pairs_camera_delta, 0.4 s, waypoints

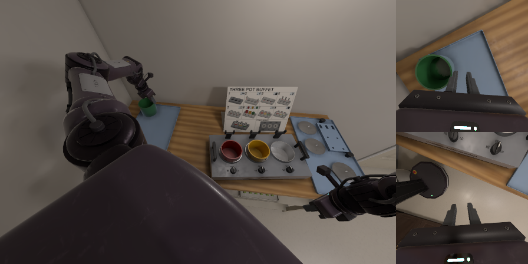R 410 268 477, 0 57 82, 94 -29 20, 26. L -301 -207 882, 16 40 90, 78 51 -36, 20. Base. Head 47 55. Camera 762, 0 -57 -82

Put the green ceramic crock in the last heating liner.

R: position x=+1 y=+1 z=+0 rotation rx=+0.0 ry=-0.1 rz=+0.0 | L: position x=-35 y=+3 z=+30 rotation rx=+0.9 ry=+0.5 rz=-0.1 | base forward=+0 left=+0 turn_left=+0.0 | head pan=-0.7 tilt=+0.0
